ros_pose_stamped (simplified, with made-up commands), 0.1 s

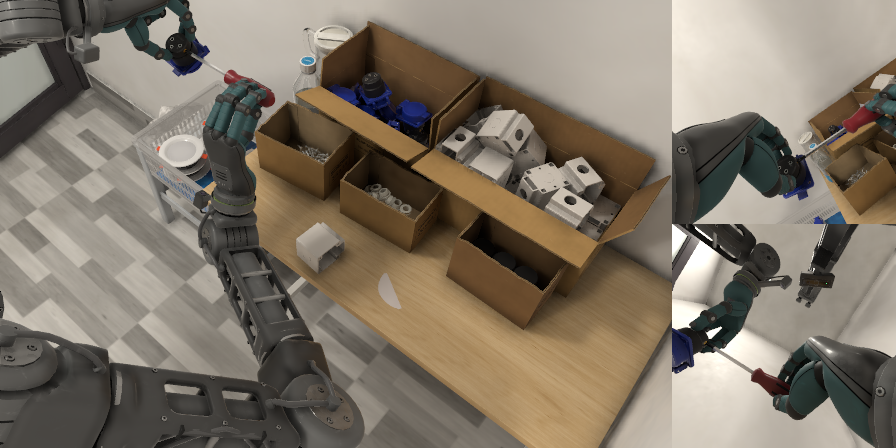R 510 -62 1016, 88 16 45, -46 4 89, 18, tips 15 31 123, 21 64 125, 5 64 125, -12 62 121. L 510 93 1031, 42 -2 -91, -91 3 -42, 27, tips 13 -25 124, 24 -67 125, 7 -68 125, -11 -44 56. Base. Camera 91 -573 1579, 46 39 -80, 65 -76 0
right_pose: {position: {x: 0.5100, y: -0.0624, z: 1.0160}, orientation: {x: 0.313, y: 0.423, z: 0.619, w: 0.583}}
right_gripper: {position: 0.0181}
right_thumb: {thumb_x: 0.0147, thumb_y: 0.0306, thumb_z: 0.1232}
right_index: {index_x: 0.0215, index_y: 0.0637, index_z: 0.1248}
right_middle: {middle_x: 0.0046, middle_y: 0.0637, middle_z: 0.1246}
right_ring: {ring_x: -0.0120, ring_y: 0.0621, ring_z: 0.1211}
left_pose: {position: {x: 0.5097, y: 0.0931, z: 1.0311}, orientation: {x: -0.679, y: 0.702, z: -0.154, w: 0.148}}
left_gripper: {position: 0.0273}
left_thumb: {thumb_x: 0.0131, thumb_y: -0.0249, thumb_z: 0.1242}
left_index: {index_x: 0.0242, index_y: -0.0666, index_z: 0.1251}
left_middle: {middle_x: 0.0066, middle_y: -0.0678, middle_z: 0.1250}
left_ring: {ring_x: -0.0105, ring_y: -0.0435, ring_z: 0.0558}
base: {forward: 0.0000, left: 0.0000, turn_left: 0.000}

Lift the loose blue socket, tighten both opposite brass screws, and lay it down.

right_pose: {position: {x: 0.5087, y: -0.0611, z: 1.0170}, orientation: {x: 0.364, y: 0.471, z: 0.590, w: 0.546}}
right_gripper: {position: 0.0032}
right_thumb: {thumb_x: 0.0158, thumb_y: 0.0589, thumb_z: 0.1112}
right_index: {index_x: 0.0197, index_y: 0.0459, index_z: 0.1180}
right_middle: {middle_x: 0.0044, middle_y: 0.0567, middle_z: 0.1216}
right_ring: {ring_x: -0.0122, ring_y: 0.0576, ring_z: 0.1193}
left_pose: {position: {x: 0.5079, y: 0.0917, z: 1.0305}, orientation: {x: -0.666, y: 0.689, z: -0.205, w: 0.198}}
left_gripper: {position: 0.0122}
left_thumb: {thumb_x: 0.0181, thumb_y: -0.0450, thumb_z: 0.1192}
left_index: {index_x: 0.0228, index_y: -0.0574, index_z: 0.1223}
left_middle: {middle_x: 0.0064, middle_y: -0.0584, middle_z: 0.1218}
left_ring: {ring_x: -0.0105, ring_y: -0.0436, ring_z: 0.0559}
base: {forward: -0.0001, left: 0.0000, turn_left: 0.000}
